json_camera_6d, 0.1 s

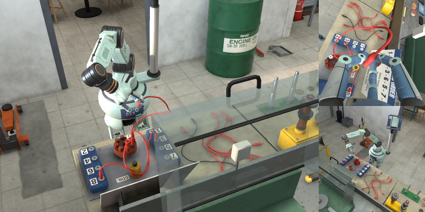R -81 -4 1410, 68 47 56, 24 58 -78, 6, tips 0 -16 146, 5 6 142, -6 7 142. Base. Camera 1280, -3 -80 -60
{"arm": {"position": [-0.081, -0.004, 1.410], "rotation": [0.690, -0.666, -0.282, 0.245, 0.582, -0.775], "gripper": 0.006, "thumb": [0.000, -0.016, 0.146], "index": [0.005, 0.006, 0.142], "middle": [-0.006, 0.007, 0.142]}, "base": [0.000, 0.000, 0.000]}

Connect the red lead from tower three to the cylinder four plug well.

{"arm": {"position": [-0.135, 0.023, 1.405], "rotation": [0.664, -0.636, -0.392, 0.105, 0.599, -0.794], "gripper": 0.015, "thumb": [0.000, 0.010, 0.131], "index": [-0.016, -0.009, 0.124], "middle": [0.016, -0.009, 0.124]}, "base": [0.000, 0.000, 0.000]}
